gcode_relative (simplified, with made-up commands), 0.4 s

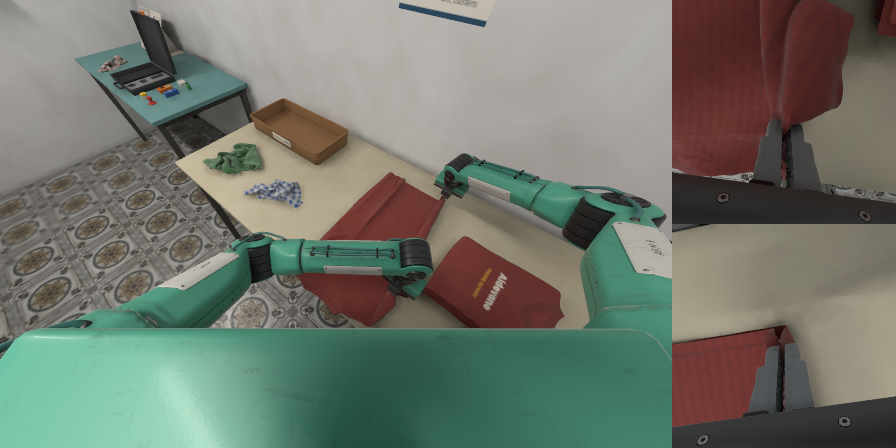R 747 -451 879, 28 -25 -93, -66 -75 0, 3. L 349 -174 903, 0 1 -100, -66 -76 -1, 5. Base. Head 0 55. Camera 128 -3 1560, 57 0 -82, 0 -100 0

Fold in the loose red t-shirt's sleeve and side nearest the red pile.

T1 G91 G1 X22.7 Y29.4 Z2.7 A0.0 B0.0 C0.0 S4.8
T2 G91 G1 X28.6 Y36.7 Z1.2 A0.0 B0.0 C0.0 S6.9
